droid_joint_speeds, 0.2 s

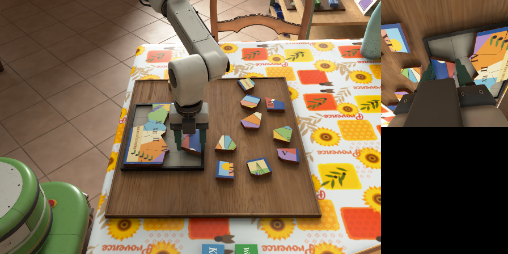R joints -50 66 114 104 -60 -75 26, 680 -62 39, 0 0 -100, -100 0 0, 52. Torso joints 491. Base. Camera 730 -780 759, -5 74 -68, 100 3 -4

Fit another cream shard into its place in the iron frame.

[0.01, -0.02, 0.02, -0.04, 0.02, 0.03, 0.05, 0.55, 0.000, 0.000, 0.000, 0.00]
